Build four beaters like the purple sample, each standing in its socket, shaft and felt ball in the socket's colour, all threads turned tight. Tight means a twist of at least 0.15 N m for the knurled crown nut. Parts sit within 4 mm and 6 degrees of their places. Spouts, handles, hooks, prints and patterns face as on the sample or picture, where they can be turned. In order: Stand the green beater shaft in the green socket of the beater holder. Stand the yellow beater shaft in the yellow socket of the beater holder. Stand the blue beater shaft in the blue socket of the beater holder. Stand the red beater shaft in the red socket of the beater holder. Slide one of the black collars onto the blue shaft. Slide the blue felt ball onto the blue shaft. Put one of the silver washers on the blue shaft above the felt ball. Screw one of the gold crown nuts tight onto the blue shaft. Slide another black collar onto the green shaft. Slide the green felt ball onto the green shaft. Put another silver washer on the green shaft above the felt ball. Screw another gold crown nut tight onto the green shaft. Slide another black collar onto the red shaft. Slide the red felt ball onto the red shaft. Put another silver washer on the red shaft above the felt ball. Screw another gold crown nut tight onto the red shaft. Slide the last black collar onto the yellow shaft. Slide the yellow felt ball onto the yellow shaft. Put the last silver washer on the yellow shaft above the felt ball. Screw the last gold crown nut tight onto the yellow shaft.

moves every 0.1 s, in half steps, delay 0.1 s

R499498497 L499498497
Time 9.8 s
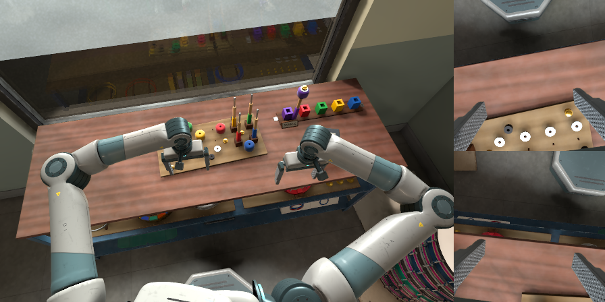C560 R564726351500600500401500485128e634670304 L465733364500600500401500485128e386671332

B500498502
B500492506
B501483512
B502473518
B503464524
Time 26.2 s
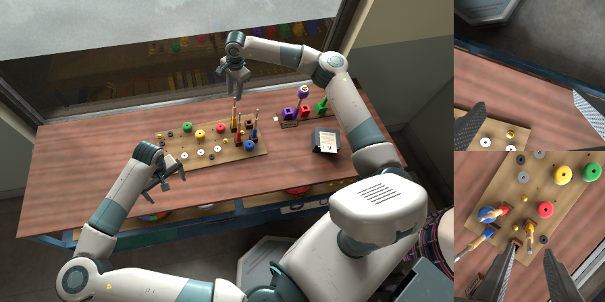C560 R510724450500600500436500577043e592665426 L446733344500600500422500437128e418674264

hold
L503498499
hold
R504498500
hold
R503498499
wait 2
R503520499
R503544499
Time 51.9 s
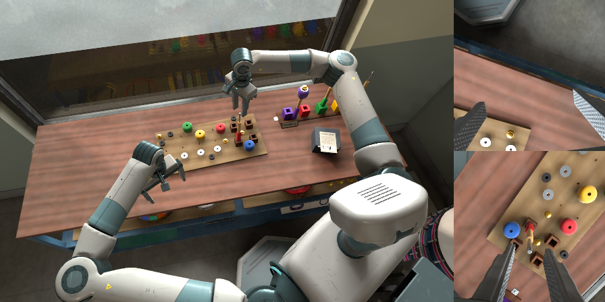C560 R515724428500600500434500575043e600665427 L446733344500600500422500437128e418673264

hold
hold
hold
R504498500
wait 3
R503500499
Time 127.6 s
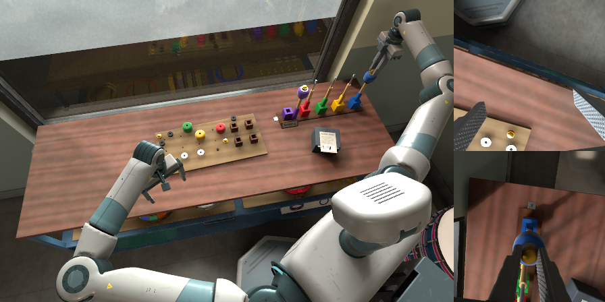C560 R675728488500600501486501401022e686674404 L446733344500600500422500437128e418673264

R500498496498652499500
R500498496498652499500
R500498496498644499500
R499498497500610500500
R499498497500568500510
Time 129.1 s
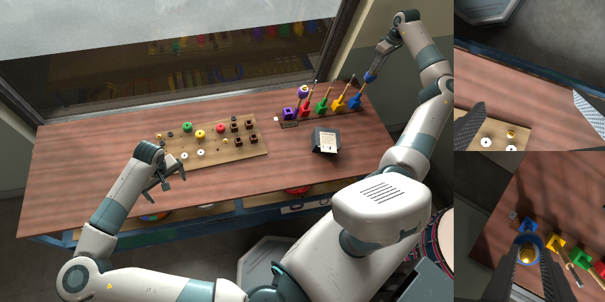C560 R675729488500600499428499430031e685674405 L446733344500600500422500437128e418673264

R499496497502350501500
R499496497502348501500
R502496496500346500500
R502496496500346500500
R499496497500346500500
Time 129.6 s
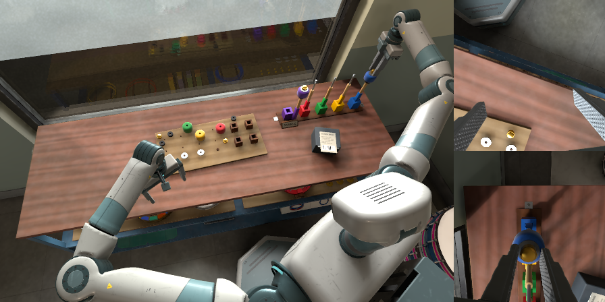C560 R675729488500600499524500403031e685674405 L446733344500600500422500437128e418673264

R499498497502348501500
R499496497502348501500
R500496496502348501500e497494503
R500496496500346500500
R500498496500346500500
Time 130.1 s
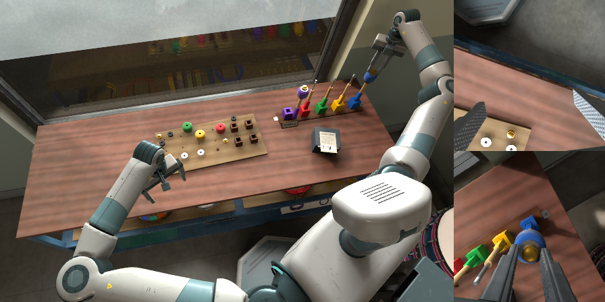C560 R675728488500600499598500482031e685674405 L446733344500600500422500437128e418673264

R499498497500346500500
R499498497502348501500
R501496498502348501500
R502496496502348501500
R502496496500348500500
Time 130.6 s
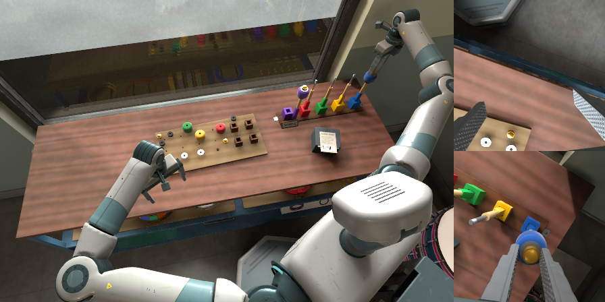C560 R675729488500600500573500569031e685674405 L446733344500600500422500437128e418673264

R500496496500348500500
R499496497500346500500
R499496497500346500500
R499496497500346500500
R500498496500348500500
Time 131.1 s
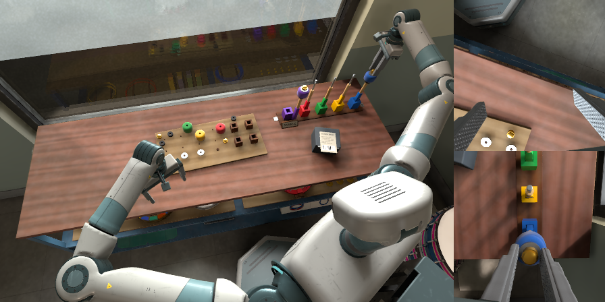C560 R675728489500600500477500597031e685674405 L446733344500600500422500437128e418673264

R500498496500348500500
R500498496500348500500
R499496497500346500500
R499496497500354500500
R499496497500394500500
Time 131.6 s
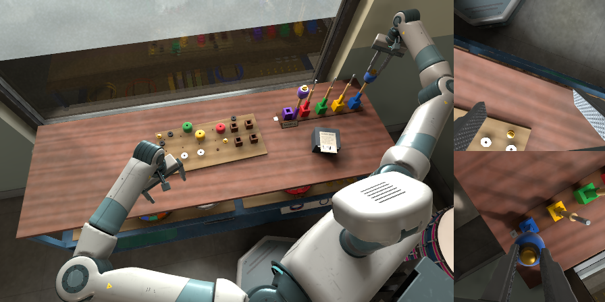C560 R675728488500600500404500529031e685675405 L446733344500600500422500437128e418673264

R500498496500438500500
Re500490500
R502496496500492500469
hold
hold
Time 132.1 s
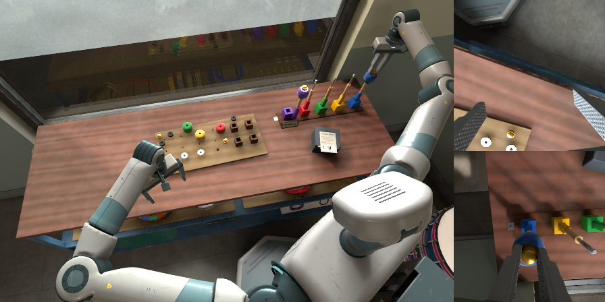C560 R675729488500600500400500503023e685674405 L446733344500600500422500437128e418673264

R499496497
hold
hold
R500496496503546499500
R500496496503592499500
R500496496500632500500
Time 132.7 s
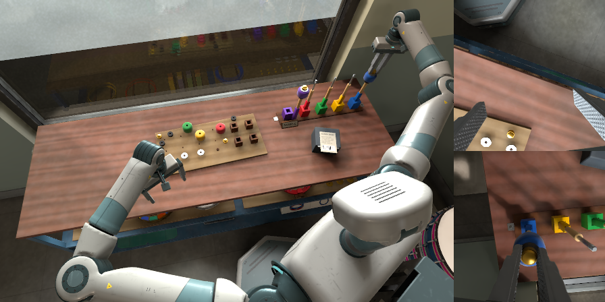C560 R675729488500600500402500521022e685674404 L446733344500600500422500437128e418673264

R499496497500646500500
R499496497500650500500
R499496497500652500500
R500496496500652500500
R500496496500652500500
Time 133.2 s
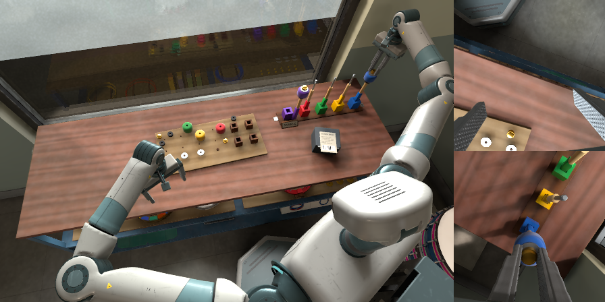C560 R675729489500600500466500594022e685675405 L446733344500600500422500437128e418673264

R500496496500652500500
R500496496500652500500
R500496496500652500500
R500496496500652500500
R500496494498652499500e493494506 Le502502505
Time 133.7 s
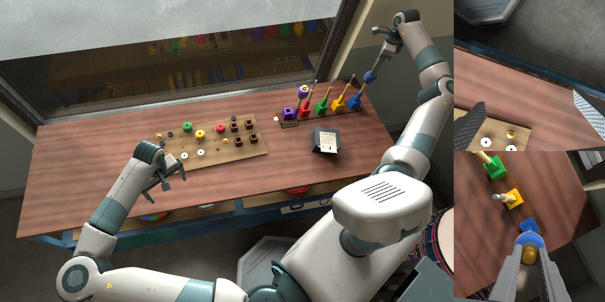C560 R675729489500600500563500577022e685675405 L446733344500600500422500437128e418673264

R500496494500652500500
R500496496500652500500
R500496496500652500500
R499496497499652502500
R499496497500652500500
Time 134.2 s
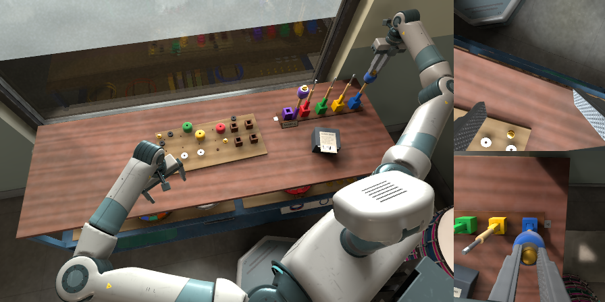C560 R675729488500600500599500485022e685675405 L446733344500600500422500437128e418673264

R499498497500652500500
R500498496500652500500
R500498496500652500500
R500498496500652500500
R500498496500652500500
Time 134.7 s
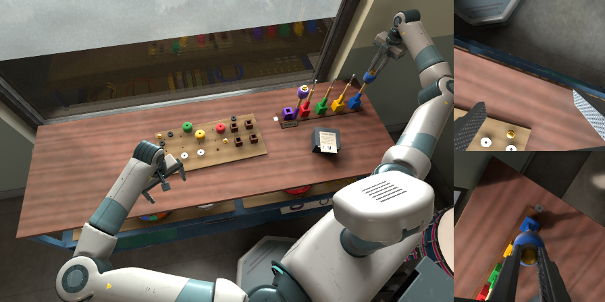C560 R675729488500600500537500407022e685675404 L446733344500600500422500437128e418673264

R500498496500652500500
R500498496500652500500
R500498496498652499500
R500498496497652501500
R499498497497646501500
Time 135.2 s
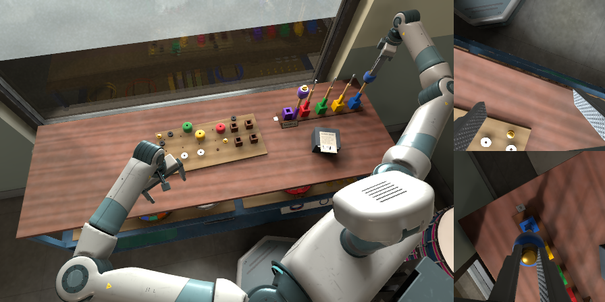C560 R675729488500600501439501421022e685676404 L446733344500600500422500437128e418673264

R499498497499612502500
R499498497500570500510
R500498496500532500509
hold
R500496496
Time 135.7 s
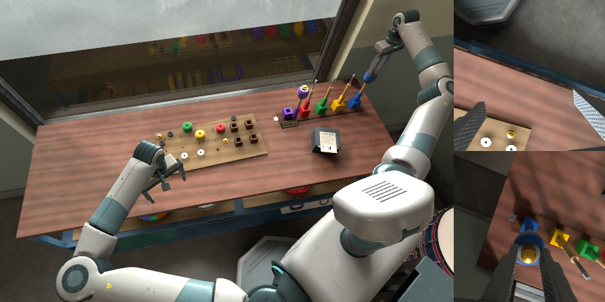C560 R675729488500600500408500461031e685676405 L446733344500600500422500437128e418673264

hold
hold
R499496497500454500500
R499498497500408500500
R499498497500368500500
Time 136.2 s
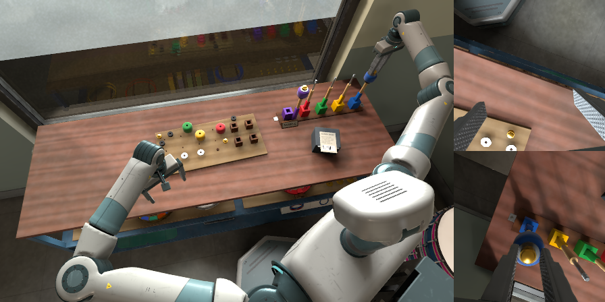C560 R675729488500600500417500445031e685676405 L446733344500600500422500437128e418673264

R499498497500354500500
R500496496500350500500
R500496496500348500500
R500496496500348500500
R499496497500346500500
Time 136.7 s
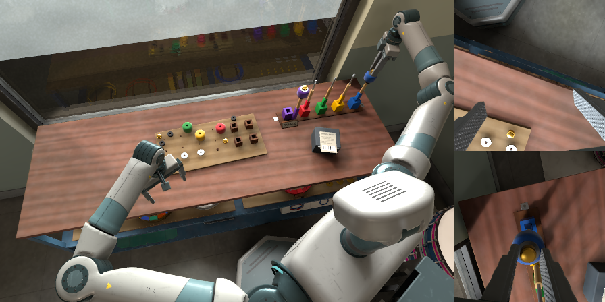C560 R675729488500600500503500400031e685676405 L446733344500600500422500437128e418673264

R499496497500346500500
R499496497500346500500
R499496497500348500500
R502496496500348500500
R502498496500348500500
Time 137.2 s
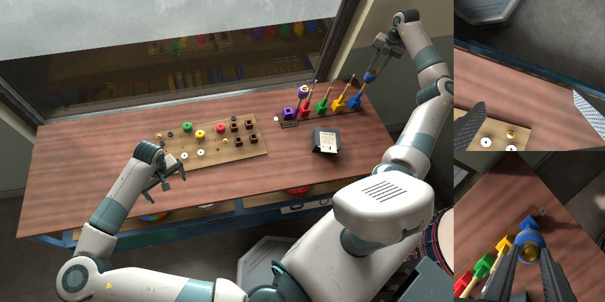C560 R675729488500600500588500452031e684676405 L446733344500600500422500437128e418673264

R502498496500348500500
R500498496500346500500
R499496497499346502500
R499496497499346502500e497494503
R499496497499348502500
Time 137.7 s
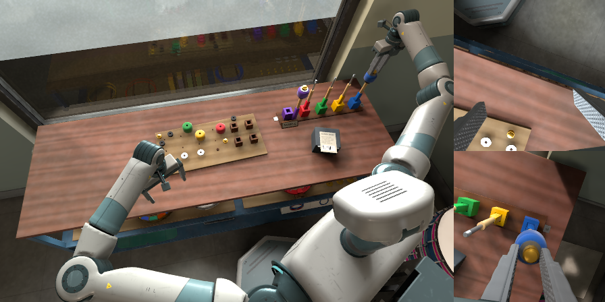C560 R675729488500600499585500552031e684676405 L446733344500600500422500437128e418673264

R500496496500348500500
R500498496502348501500
R500496496502348501500
R499496497500346500500
R499496497500346500500
